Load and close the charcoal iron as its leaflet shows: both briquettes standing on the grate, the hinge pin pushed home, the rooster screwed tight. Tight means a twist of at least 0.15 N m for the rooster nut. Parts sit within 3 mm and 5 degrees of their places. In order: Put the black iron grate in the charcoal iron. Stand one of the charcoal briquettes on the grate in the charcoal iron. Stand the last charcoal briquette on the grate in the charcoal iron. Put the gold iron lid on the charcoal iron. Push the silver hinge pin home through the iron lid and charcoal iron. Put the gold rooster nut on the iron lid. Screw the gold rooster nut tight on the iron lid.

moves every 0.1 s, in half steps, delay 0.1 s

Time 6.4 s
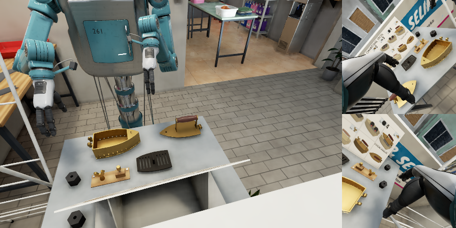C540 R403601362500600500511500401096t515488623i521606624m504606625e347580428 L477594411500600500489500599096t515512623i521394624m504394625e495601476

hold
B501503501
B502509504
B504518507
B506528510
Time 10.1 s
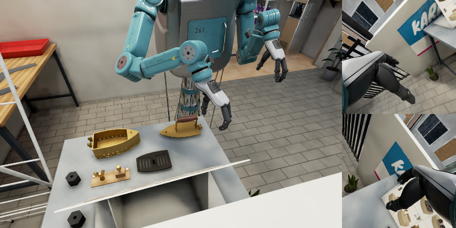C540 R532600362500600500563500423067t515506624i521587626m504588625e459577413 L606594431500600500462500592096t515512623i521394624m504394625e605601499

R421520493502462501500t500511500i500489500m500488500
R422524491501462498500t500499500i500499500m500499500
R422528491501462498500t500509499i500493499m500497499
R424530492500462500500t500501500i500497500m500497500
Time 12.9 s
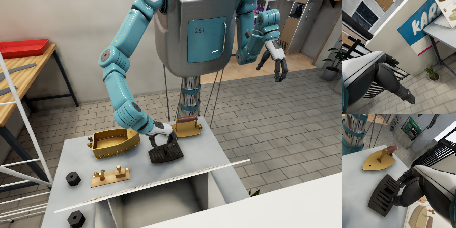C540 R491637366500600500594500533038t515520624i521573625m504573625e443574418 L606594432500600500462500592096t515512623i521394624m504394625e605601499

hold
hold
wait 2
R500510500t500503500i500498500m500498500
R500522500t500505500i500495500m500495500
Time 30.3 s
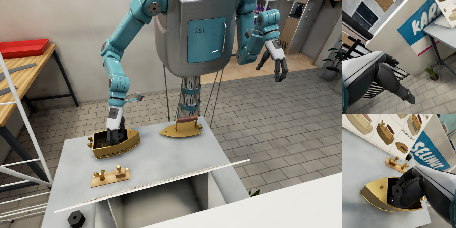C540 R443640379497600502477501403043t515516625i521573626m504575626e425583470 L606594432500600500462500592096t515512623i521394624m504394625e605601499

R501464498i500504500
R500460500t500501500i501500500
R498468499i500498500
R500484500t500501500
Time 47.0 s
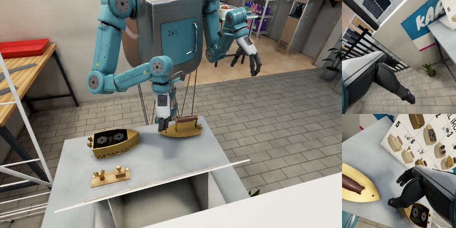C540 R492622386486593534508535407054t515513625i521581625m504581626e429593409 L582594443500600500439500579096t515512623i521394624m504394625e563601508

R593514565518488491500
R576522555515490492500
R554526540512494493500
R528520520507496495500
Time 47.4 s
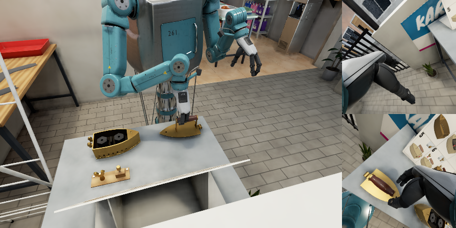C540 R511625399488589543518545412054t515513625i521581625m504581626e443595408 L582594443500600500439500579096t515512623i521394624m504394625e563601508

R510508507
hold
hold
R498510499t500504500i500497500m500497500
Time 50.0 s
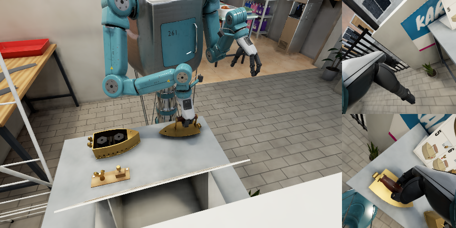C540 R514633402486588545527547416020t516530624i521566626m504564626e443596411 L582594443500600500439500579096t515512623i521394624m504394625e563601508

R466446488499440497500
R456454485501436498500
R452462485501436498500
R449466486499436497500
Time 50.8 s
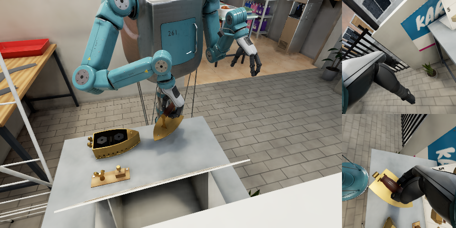C540 R494618396460590518584544468020t516530624i520566626m504564626e424582396 L582594443500600500439500579096t515512623i521394624m504394625e563601508

R442480487499438497500
R440482486497438496500
R438484485497436496500
R436484484497436496500
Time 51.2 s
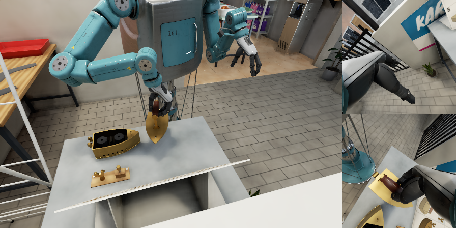C540 R481614392459591497591541508020t516530624i520566626m504564626e410570394 L582594443500600500439500579096t515512623i521394624m504394625e563601508

R438486485497438496500
R438486485496438498500
R436488484496436498500
R435488484495436496500t500511497i500490497
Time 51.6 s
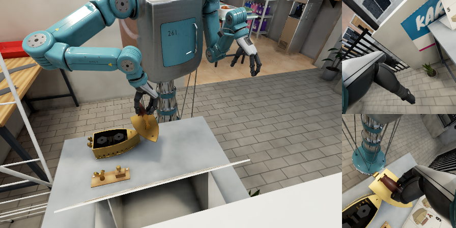C540 R468612388467592478579540546020t516530624i520566626m504564626e398553393 L582594443500600500439500579096t515512623i521394624m504394625e563601508

R435490484495436496500
R435492484495436496500
R433494483495436497500
R432494480493438496500e506396514
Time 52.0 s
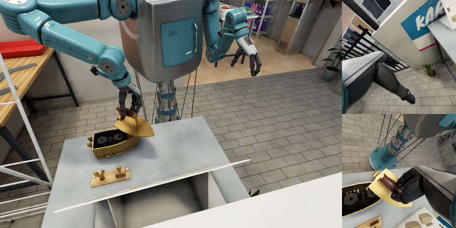C540 R455611384484592463552540576020t515530624i521566626m504564626e393525393 L582594443500600500439500579096t515512623i521394624m504394625e563601508

R432494480494438495500e506420521
R433496483494436495500e506436521
R433500483493436496500e504450520
R435504482493436496500e503466517
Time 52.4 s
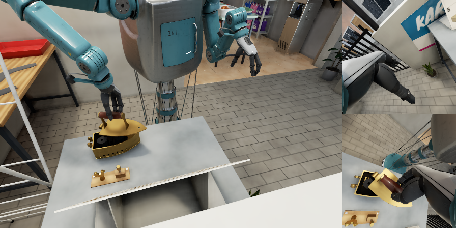C540 R442611379506590456516543589020t515530624i521566626m504564626e394507396 L582594443500600500439500579096t515512623i521394624m504394625e563601508

R444512483495444497500
R459520489495456497500
R477518493496472498500
hold
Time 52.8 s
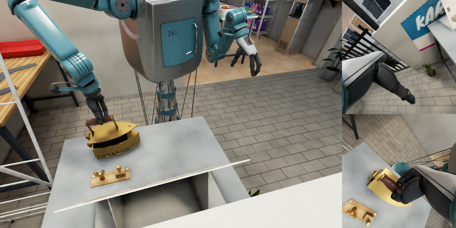C540 R432614376524588458485546587020t515530624i521566626m504564626e393503399 L582594443500600500439500579096t515512623i521394624m504394625e563601508

hold
hold
R501498503
R499498502500498500500
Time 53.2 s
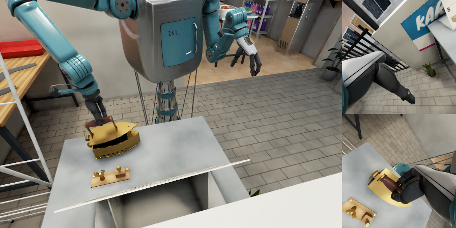C540 R432615376525587458482546587020t515530624i521566626m504564626e393504399 L582594443500600500439500579096t515512623i521394624m504394625e563601508

R500504500502498496500
R501510498503496495500
R503516499
R500516500
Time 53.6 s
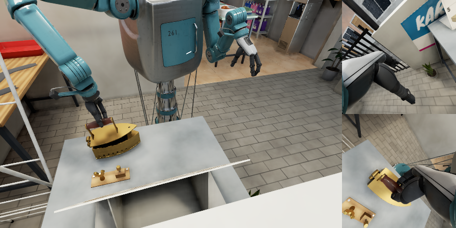C540 R432617376528587460481546587020t515530624i521566625m504564626e393505398 L582594443500600500439500579096t515512623i521394624m504394625e563601508

R499514502
R499512502499500502500
R504508502499500506500
R507504504497500510500
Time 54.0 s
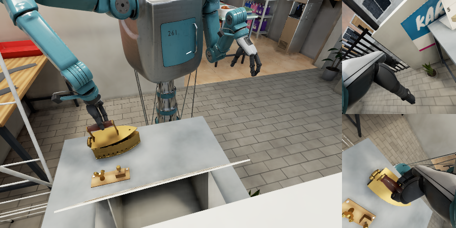C540 R432621376527588460481546587020t515530624i521565625m504564626e392509397 L582594443500600500439500579096t515512623i521394624m504394625e563601508

R507504504497500510500
R509504504498500508500
R510504503498500508500
R510504503498500508500
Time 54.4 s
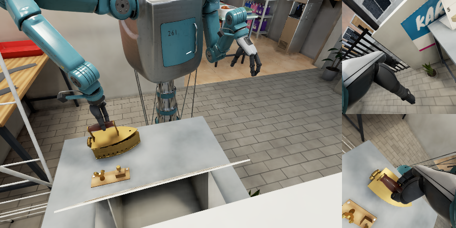C540 R433621376521588458478546586019t515530624i521564625m504563625e392512396 L582594443500600500439500579096t515512623i521394624m504394625e563601508

R507504504498500508500
R505502503496500507500
hold
hold
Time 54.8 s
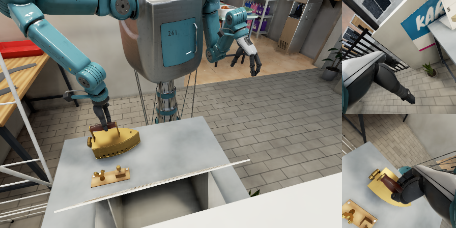C540 R434623377516589457475546585019t515530624i521564625m504563625e392516395 L582594443500600500439500579096t515512623i521394624m504394625e563601508

hold
R500500500t500506499i500496499m500497499
Rt500499500i500499500m500499500
R500500500i500501500m500501500
Rt500499500i500502500m500502500
Rt500498500i500502500m500503500
Rt500497500i500503500m500503500
Rt500492500i500508500m500509500
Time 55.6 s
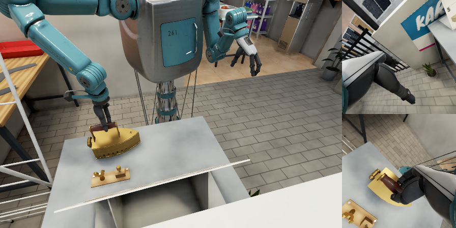C540 R434623377516589457475546585024t515527625i521567625m504566625e392516395 L582594443500600500439500579096t515512623i521394624m504394625e563601508

Ri500506500
Ri500504500
hold
hold
hold
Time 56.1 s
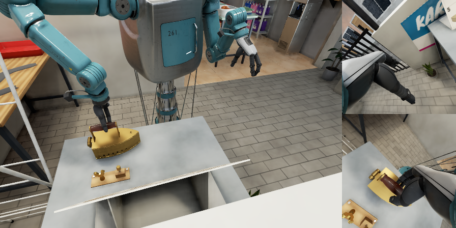C540 R434623377516589457475546585039t515520625i521573625m504574625e392516395 L582594443500600500439500579096t515512623i521394624m504394625e563601508

R500490500
R500474500
R500462500
R500458500
R500466500
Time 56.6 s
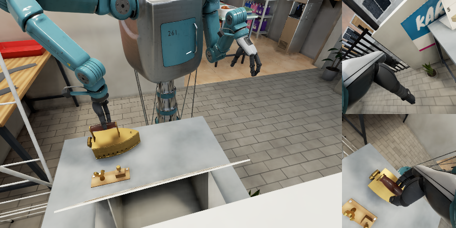C540 R434618377516589457475546585039t515520625i521574625m504574625e393512395 L582594443500600500439500579096t515512623i521394624m504394625e563601508

R500482500
hold
hold
R505492489504500502500t500501500m500499500
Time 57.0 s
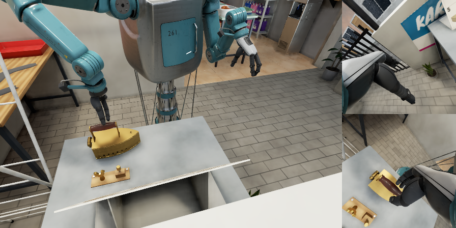C540 R434614377516589457475546585039t515520625i521574625m504574625e393507397 L582594443500600500439500579096t515512623i521394624m504394625e563601508

R511482477509502504500
R518484462513502504500
R522492451513500504500
R526502442515500505500
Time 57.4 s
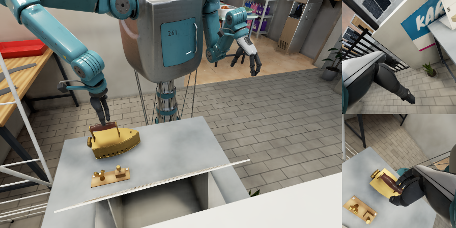C540 R436611373514591461475541588038t515520625i521574625m504573625e393511396 L582594443500600500439500579096t515512623i521394624m504394625e563601508

R529508436517502506500
R530518434517504506500
R530526434519504507500
R531534437518502509500e582618469
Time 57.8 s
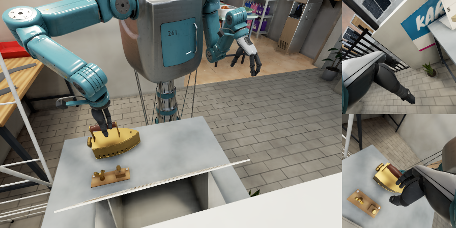C540 R442613360510596473475529592038t515521625i521574625m504573625e394541393 L582594443500600500439500579096t515512623i521394624m504394625e563601508

R531540442518500509500e589566459
R528546447516500508500e587536458
R523552453514502507500e584522461
R518554460513502509500e584516465
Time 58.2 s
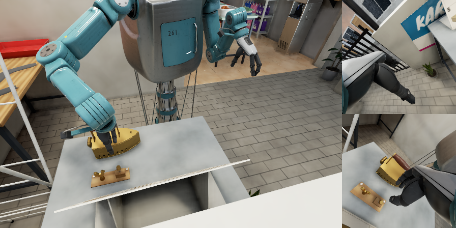C540 R448621349506599488475513596038t515521625i521574625m504573625e412559385 L582594443500600500439500579096t515512623i521394624m504394625e563601508

R513552469512500508500e581512471
R511546478510500507500
R504538487506500505500
R501522494
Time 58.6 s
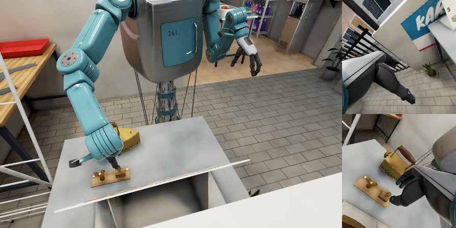C540 R451631343501600498475502597038t515521625i521574625m504573625e429562379 L582594443500600500439500579096t515512623i521394624m504394625e563601508

R499508497
hold
R498500499500500500500
hold
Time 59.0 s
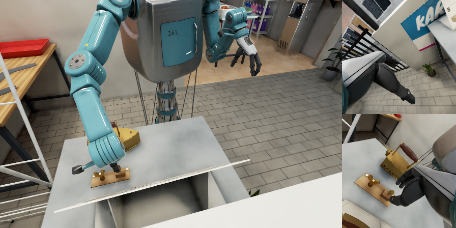C540 R451634343500600500475500597038t515521625i521574625m504573625e433563379 L582594443500600500439500579096t515512623i521394624m504394625e563601508

hold
hold
R500508500t500506500i500495500m500495500
R500514500
R500520500t500506500i500495500m500495500
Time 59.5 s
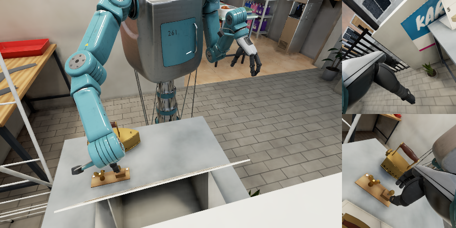C540 R451634343500600500475500597038t515521625i521573625m504573625e433564379 L582594443500600500439500579096t515512623i521394624m504394625e563601508

R500524500t500505500i500495500m500495500
R502522501t500505500i500495500m500495500
R500516500t500505500i500495500m500495500
Rt500505500i500495500m500495500
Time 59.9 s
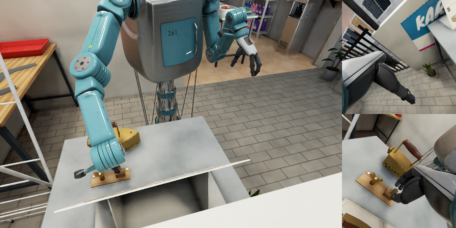C540 R451639343500600500475500597022t515529625i521566625m504565625e436565379 L582594443500600500439500579096t515512623i521394624m504394625e563601508

Rt500505500i500495500m500495500
R501500498t500505500i500495500m500494500
Rt500506500i500495500m500494500
Rt500501500i500499500m500494500
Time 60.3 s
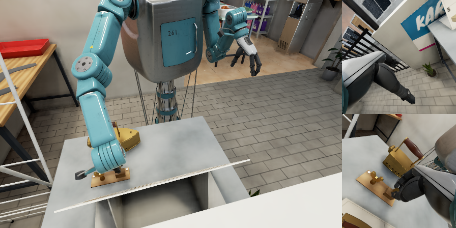C540 R451640343500600500475500597011t515534625i521560626m504559626e437565379 L582594443500600500439500579096t515512623i521394624m504394625e563601508

Rt500505498i500497499m500499499
Rt501510496i500494497m500499498
Rt501512496i500493498m500499498
Rm501497499
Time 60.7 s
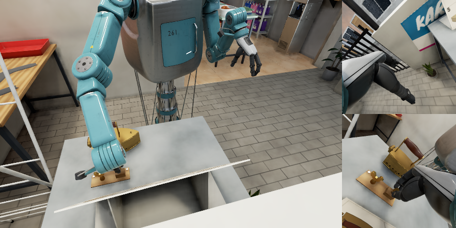C540 R451640342500600500475500597008t515535625i521559626m504557626e438565379 L582594443500600500439500579096t515512623i521394624m504394625e563601508

Ri499493498m501497499
hold
R500486500i499492497
R500460500
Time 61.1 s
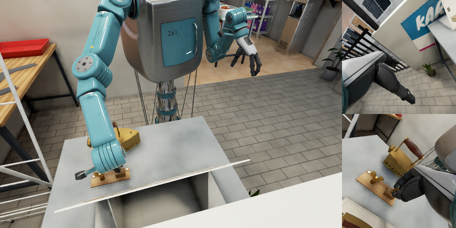C540 R451640342500600500475500597007t515536624i521559626m504557626e438565379 L582594443500600500439500579096t515512623i521394624m504394625e563601508

R486442497492496498500m500496498
R460440496478490494500t502511496e390454511
R438444499467486490500t502513496i499491497
R420444508461482490500
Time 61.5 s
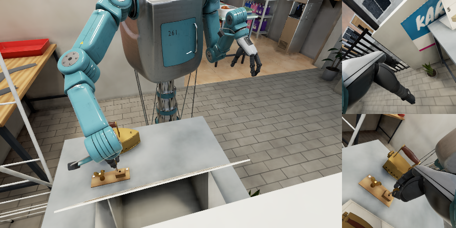C540 R448630341502600492472508596007t515536624i521559626m504556625e424560380 L582594443500600500439500579096t515512623i521394624m504394625e563601508

R410442516454480489500
R405448529450480489500
R406458543449478491500
R410474561449478495500
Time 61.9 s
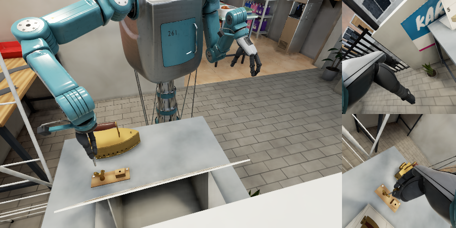C540 R430619343511591461461540583006t515536624i521559626m504557625e395538391 L582594443500600500439500579096t515512623i521394624m504394625e563601508

R417486573451482496500
R436500576458486495500
R455508569466488497500
R465514563470490498500e474494543
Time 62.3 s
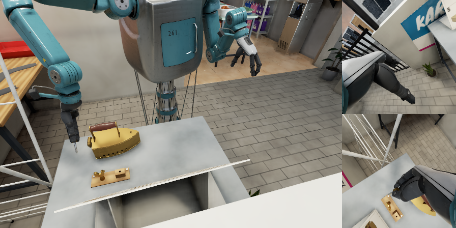C540 R413615356520572434453566558006t515537624i521559626m504557625e389507403 L582594443500600500439500579096t515512623i521394624m504394625e563601508

R468520560469492500500
R475526561469492500500
R479528561469492500500
R480534564465492503500
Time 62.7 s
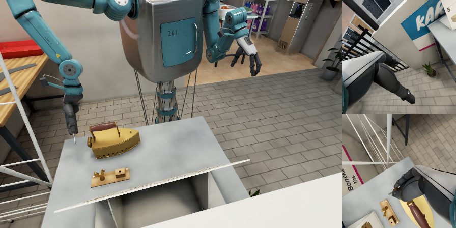C540 R407618368525556421450577539006t515537624i521559626m504557625e383509412 L582594443500600500439500579096t515512623i521394624m504394625e563601508

R484544570461494503500e505586462
R491550573456492503500e533622414
R503556566457492501500
R514560558457494501500e576686435
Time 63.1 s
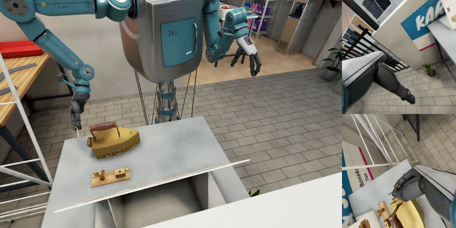C540 R403626382529533410447583514006t515537624i521559626m504557625e384526405 L582594443500600500439500579096t515512623i521394624m504394625e563601508

R522556542462498501500e566666479
R526548524470502501500e547622509
R521532502479502501500e527570513
R511516496e512530508
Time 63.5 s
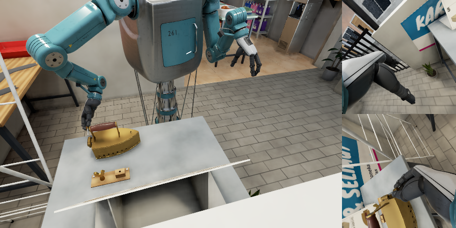C540 R408636391532508406447584489006t515537624i521559626m504557625e397558397 L582594443500600500439500579096t515512623i521394624m504394625e563601508

Re501506503
R500500500
hold
hold
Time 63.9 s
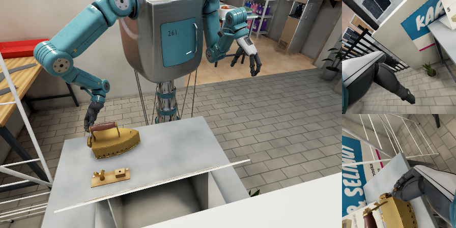C540 R409638390531504405446583486006t515537624i521559626m504557625e398562399 L582594443500600500439500579096t515512623i521394624m504394625e563601508

R504500497501502503500
R507498495501504503500i500490496
R506498492e494496504
R504500493e490494506
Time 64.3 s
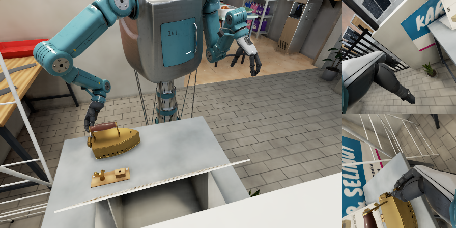C540 R410638390530505405445583487006t515537624i521559626m504557625e398562398 L582594443500600500439500579096t515512623i521394624m504394625e563601508

R500500496
R500500496
R501500494
R501500494
